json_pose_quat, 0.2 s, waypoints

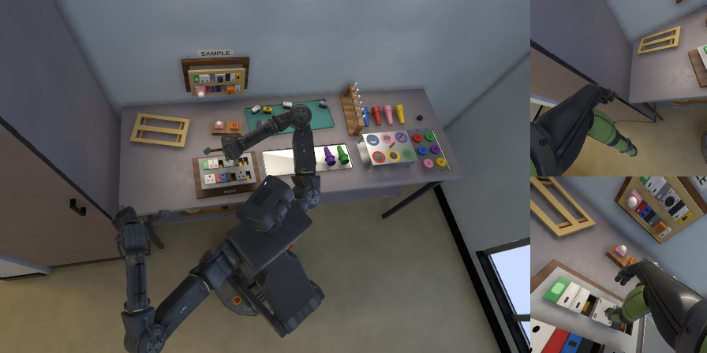R 447 -119 106, -1 1 -100, 87 -50 -1, 56, tips 15 11 125, 23 82 126, 7 82 125, -10 42 64, -21 39 58. L 303 357 305, 0 0 -100, -100 0 0, 96, tips 15 12 123, 21 -106 124, 4 -106 125, -13 -107 122, -28 -104 102. Base. Camera -131 301 1377, 26 -35 -90, -63 -77 11
{"right": {"position": [0.447, -0.119, 0.106], "rotation": [0.006, -0.866, -0.501, 0.001], "gripper": 0.056, "thumb": [0.015, 0.011, 0.125], "index": [0.023, 0.082, 0.126], "middle": [0.007, 0.082, 0.125], "ring": [-0.010, 0.042, 0.064], "little": [-0.021, 0.039, 0.058]}, "left": {"position": [0.303, 0.357, 0.305], "rotation": [0.001, 0.707, -0.707, 0.000], "gripper": 0.096, "thumb": [0.015, 0.012, 0.123], "index": [0.021, -0.106, 0.124], "middle": [0.004, -0.106, 0.125], "ring": [-0.013, -0.107, 0.122], "little": [-0.028, -0.104, 0.102]}, "base": [0.000, 0.000, 0.000]}

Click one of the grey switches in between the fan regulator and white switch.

{"right": {"position": [0.482, -0.170, 0.105], "rotation": [-0.001, -0.874, -0.485, 0.001], "little": [-0.021, 0.039, 0.060]}, "left": {"position": [0.303, 0.358, 0.305]}}
